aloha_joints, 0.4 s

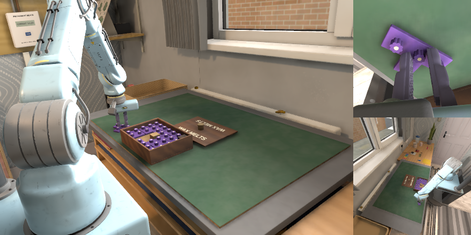R joints -62 52 -8 94 1 41 -32, 361 467 27, 0 0 -100, 94 -35 0, 17. Torso joints 510. Base. Camera 13 -511 431, 49 79 -37, 83 -55 -8
[-1.090, 0.902, -0.142, 1.643, 0.013, 0.714, -0.564, 0.24, 0.510, 0.000, 0.000, 0.000]

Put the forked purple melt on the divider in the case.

[-1.090, 0.902, -0.142, 1.643, 0.013, 0.714, -0.564, 0.14, 0.510, 0.000, 0.000, 0.000]
